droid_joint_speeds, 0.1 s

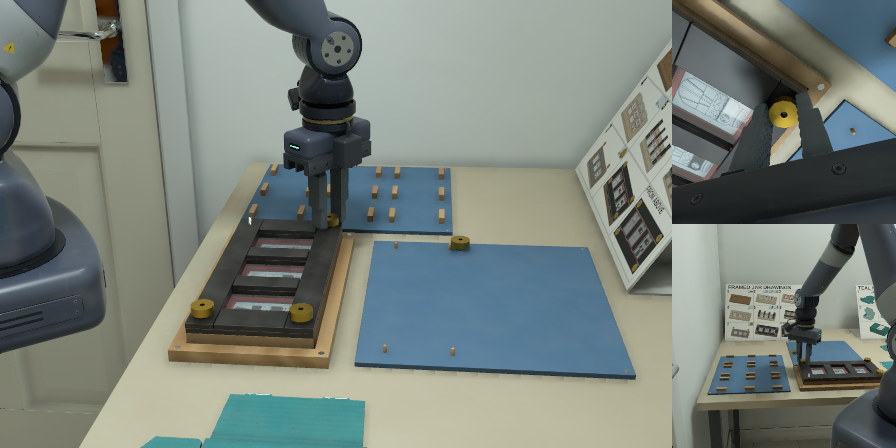R joints 10 39 99 0 42 -115, 464 -68 47, 0 1 -100, 97 26 0, 23. Torso joints 492. Base. Camera -37 -962 480, 46 80 -40, 86 -50 -2

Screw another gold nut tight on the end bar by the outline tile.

[0.01, -0.02, 0.04, 0.04, -0.04, 0.86, 0.85, 0.000, 0.000, 0.000, 0.00]
